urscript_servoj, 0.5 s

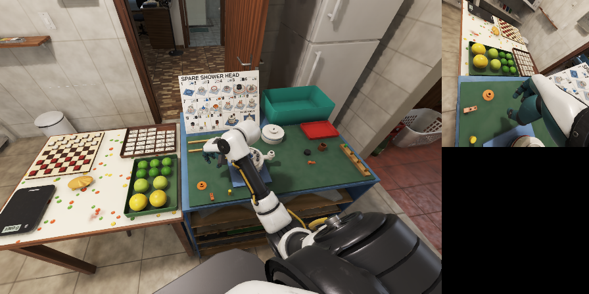R joints 10 15 118 32 -92 -17, 456 -228 138, 1 1 -100, 86 51 2, 13, tips 15 27 124, 15 67 125, 6 43 73, -10 40 66, -21 39 60. Torso joints 439. Base. Camera 62 -42 701, 59 -33 -73, -48 -87 0
servoj([0.1817, 0.2550, 2.0667, 0.5516, -1.6025, -0.3033])
rq_move(220)
set_thumb([0.015, 0.027, 0.124])
set_index([0.015, 0.067, 0.125])
set_middle([0.006, 0.043, 0.073])
set_ring([-0.010, 0.040, 0.066])
set_little([-0.021, 0.039, 0.060])
set_torso([0.439])
set_base([0.000, 0.000, 0.0000])

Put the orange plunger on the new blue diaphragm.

servoj([0.1608, 0.0333, 1.8742, 0.4326, -1.5044, -0.6063])
rq_move(219)
set_ring([-0.010, 0.040, 0.065])
set_little([-0.021, 0.039, 0.059])
set_base([0.000, 0.000, 0.0003])
